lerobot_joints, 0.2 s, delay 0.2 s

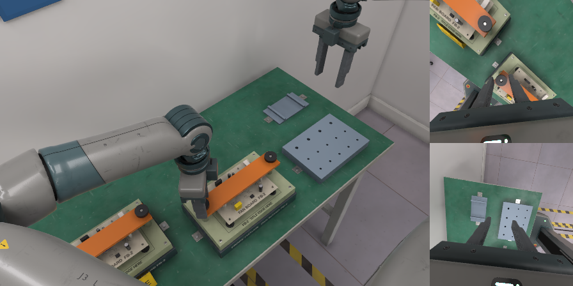R joints 107 57 -99 109 -80 92 -42, 561 -335 202, 0 0 -100, -100 -7 0, 60. L joints 110 37 -111 128 97 -73 140, 471 147 134, 1 0 -100, 80 -60 1, 43. Torso joints 658. Base. Camera 106 295 819, 56 -31 -77, -56 -83 -7
{"right_j1.pos": 107.0, "right_j2.pos": 56.5, "right_j3.pos": -98.9, "right_j4.pos": 108.8, "right_j5.pos": -79.6, "right_j6.pos": 91.9, "right_j7.pos": -42.4, "right_grip.pos": 47, "left_j1.pos": 110.2, "left_j2.pos": 36.6, "left_j3.pos": -111.3, "left_j4.pos": 127.6, "left_j5.pos": 97.1, "left_j6.pos": -73.0, "left_j7.pos": 140.3, "left_grip.pos": 34, "t1.pos": 658.2, "forward.pos": 0.0, "left.pos": 0.0, "turn_left.pos": 0.0}

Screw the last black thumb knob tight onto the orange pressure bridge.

{"right_j1.pos": 106.9, "right_j2.pos": 56.6, "right_j3.pos": -99.0, "right_j4.pos": 108.8, "right_j5.pos": -79.7, "right_j6.pos": 91.7, "right_j7.pos": -42.3, "right_grip.pos": 47, "left_j1.pos": 109.3, "left_j2.pos": 36.9, "left_j3.pos": -110.4, "left_j4.pos": 127.5, "left_j5.pos": 96.9, "left_j6.pos": -73.7, "left_j7.pos": 114.6, "left_grip.pos": 17, "t1.pos": 659.5, "forward.pos": -0.1, "left.pos": -0.1, "turn_left.pos": 0.0}
